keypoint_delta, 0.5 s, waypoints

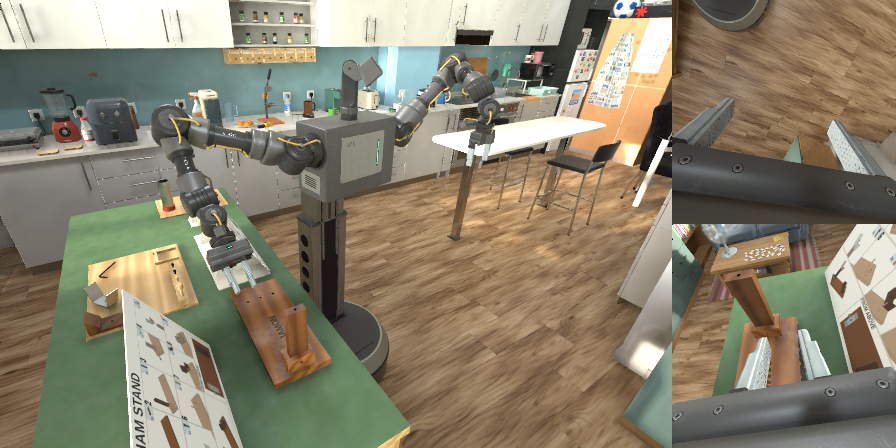R -230 572 711, 51 54 -67, -80 0 -60, 34. L 587 448 1382, 0 100 0, 77 0 64, 110. Base. Camera 1638, 0 48 88, 100 -1 0

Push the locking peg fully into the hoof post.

R322493575515520550533519532 L500500500 B500500500
